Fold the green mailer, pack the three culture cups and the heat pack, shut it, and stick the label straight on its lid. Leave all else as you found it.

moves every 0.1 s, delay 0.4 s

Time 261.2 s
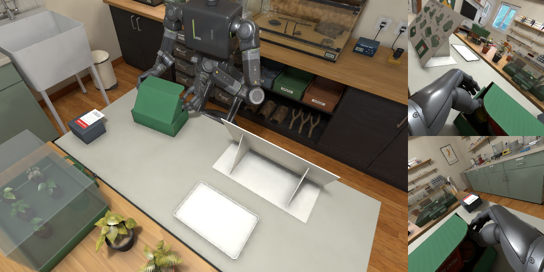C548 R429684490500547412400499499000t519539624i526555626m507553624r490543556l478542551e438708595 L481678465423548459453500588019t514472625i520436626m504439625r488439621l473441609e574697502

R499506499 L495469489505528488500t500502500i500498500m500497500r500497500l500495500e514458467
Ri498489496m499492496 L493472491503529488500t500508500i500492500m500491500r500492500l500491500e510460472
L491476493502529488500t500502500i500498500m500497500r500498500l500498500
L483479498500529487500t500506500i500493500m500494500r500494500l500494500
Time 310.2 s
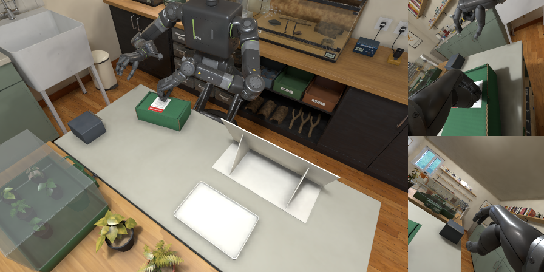C548 R402668506458564436465423447053t515513624i524581626m506581625r490540566l479539559e401682619 L454690490488599499599512506000t514454623i521448626m504450625r488449621l473447609e558663474

Rt500493500i500507500m500507500 L491504471
Rt500497500i500502500m500503500 L491504470
Rt500493500i500507500m500507500 L491504471
R501500499t500497500i500503500m500503500 L492503472
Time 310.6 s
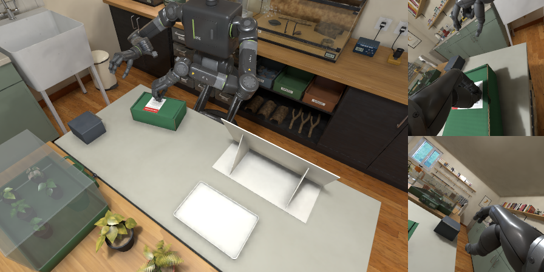C548 R397667507457567439461426445066t515506625i524588626m507587625r490540566l479539559e398678619 L448689486489599500599511506000t515456624i522449626m504450625r488453621l473451609e552662474

Rt500493500i500507500m500507500 L494502477
Rt500497500i499503500m500503500 L497501483
Rt500494500i499506500m500506500 L501495490t501497499i499502499m500499500r499497500l499498500
L504490494t501503500i500498499m500496500r499493500l498493501
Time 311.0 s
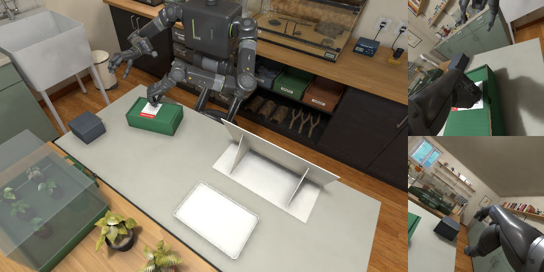C548 R397667506457567439461426445078t515500625i524594626m507593625r490540566l479539559e398678619 L443689476489599500599511506000t515456624i522449626m504450625r488453621l473451609e549660473

L504490497t501506501i500495500m500494500r500492500l500494500
Li500494500r500493500l500494500
Li500496500l500495499
Li499498500l500497500
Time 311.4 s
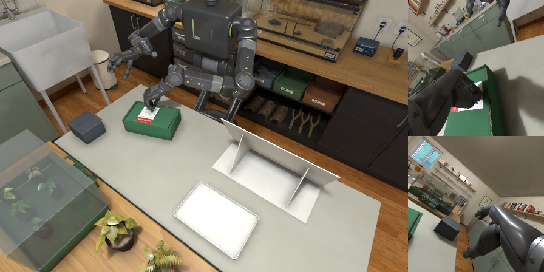C548 R397667506457567439461426445091t515494625i523601626m507599625r490540566l479539559e398678619 L442689470489599500599511506000t514457624i521449626m504450625r488452621l473450609e548659473

Ll500498500
hold
hold
R502498501 L502498500
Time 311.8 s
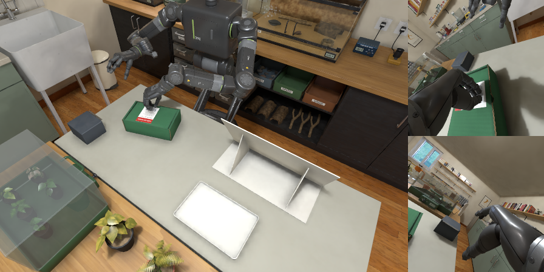C548 R397667506457567439461426445094t515492624i523602626m507601625r490540566l479539559e398678619 L443687470489599500599511506003t515462625i522444626m504444625r487444621l472442609e548658473

hold
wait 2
L492497494500496500500t500499500i500501500l500501500
L482495487500492500500t500496500i500503500m500502500r500502500l500504500
L477494481500491500500t500494500i500506500m500505500r500505500l500506500
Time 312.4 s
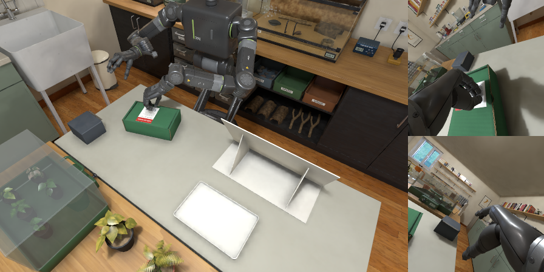C548 R397667506457567439461426445094t515492624i523602626m507601625r490540566l479539559e398678619 L443687470489599500599511506003t515462625i521443626m504444625r487444621l472441609e548658473

L480496480500493500500
R502499501 L484498477t500497499i500502499m500501500r500504500
L487500475t501491497i500505498m500501499e484492502
L490503475t501494498i500504499
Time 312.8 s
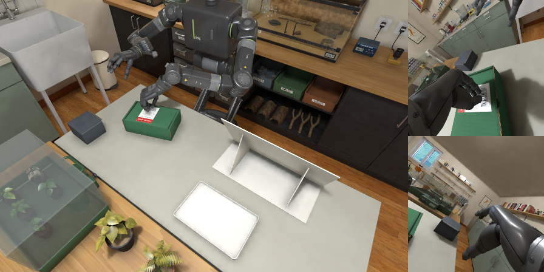C548 R397667506457567439461426445094t515492624i523602626m507601625r490540566l479539559e398678619 L437686465489599499598511514000t515459625i521446626m504446625r487445621l472444610e542657473

L493505478i500504499m500501500
R501499500 L496508487
L499508493
L501507500
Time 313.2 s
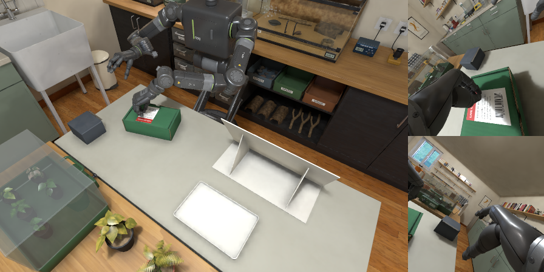C548 R397667506457567439461426445094t515492624i523602626m507601625r490540566l479539559e398678619 L432686457490599499598510517000t515457624i521447626m504448625r487449621l472447609e537655474

L502505504
L504505511500499500500t501489496i499507497m500502499
L506505519t503484494i499510496m500504498
L508505525t503484494i499511496
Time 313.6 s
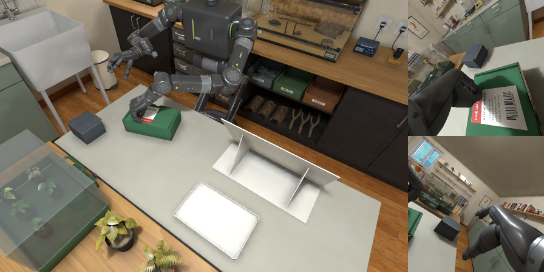C548 R397667506457567439461426445094t515492624i523602626m507601625r490540566l479539559e398678619 L430688452489599499598511517000t515457624i521447626m504448625r487449621l473447609e533654475

L509505527m501504498
L509504529
L510504530t503489495i499510496m501503498
L510504529t503488495
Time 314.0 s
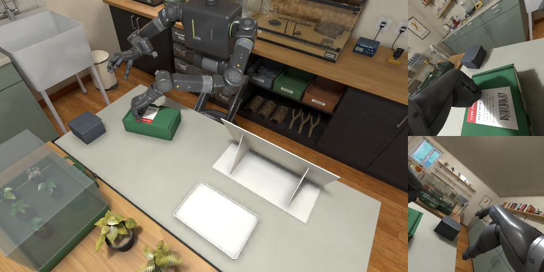C548 R397667506457567439461426445094t515492624i523602626m507601625r490540566l479539559e398678619 L431689456489599498598511518000t514454623i521447626m503448625r487449621l473447609e535656475

L509504526t503487495i498511496
L507503520t503486494m500504498e506501499
L506500513t503487494e504499499
L506494507t503492497i500508497m500502499r500498500l500498500e503496498
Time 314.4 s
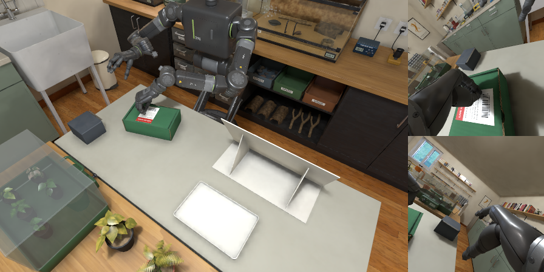C548 R397667506457567439461426445094t515492624i523602626m507601625r490540566l479539559e398678619 L434689468489599498598512518000t514453623i522447626m504448625r487449621l473447609e540659475

L506488503t502502500i500502498m500499500r500495500l500496500
L504487500t501509501i500495500m500496500r500494500l500495500
Lt501509501i500496500r500495500l500495500
L502498501i500497500
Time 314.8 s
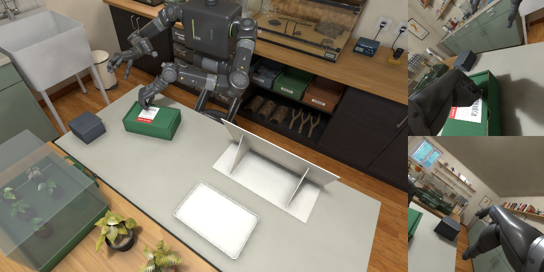C548 R397667506457567439461426445094t515492624i523602626m507601625r490540566l479539559e398678619 L436689474489599499598511518000t514453623i521447626m504448625r487449621l473447609e542659474

hold
hold
L510490501t500503500i500498500m500497501r500497500l500497500
L518482503r500498500l500498500
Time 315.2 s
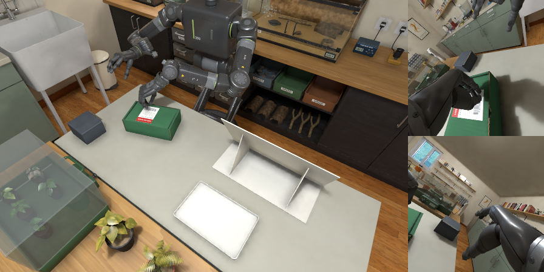C548 R397667506457567439461426445094t515492624i523602626m507601625r490540566l479539559e398678619 L437686474489599499598511518004t515462624i521443626m504444625r487443621l473441609e542658474

L525476503t500505500i500496500m500495500r500495500l500496500
L527478504t500502500i500498500m500498500r500498500l500499500
L529479504t500505500i500495500m500495500r500495500l500495500
L531481504t500502500i500498500m500498500r500498500l500498500
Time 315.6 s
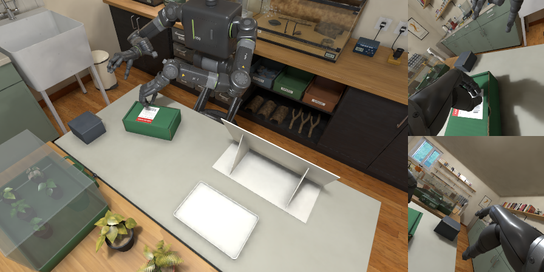C548 R397667506457567439461426445094t515492624i523602626m507601625r490540566l479539559e398678619 L438685474489599499598511518007t515464624i521442626m504442625r487441621l473439609e543657473

L533482504500500500500t500506500i500494500m500494500r500494500l500494500
L536483505t500502500i500498500m500498500r500499500l500498500
L538484506500499501500t500506500i500493500m500494500r500494500l500494500
L540485505500498502500t500501500i500498500m500499500r500499500l500498500
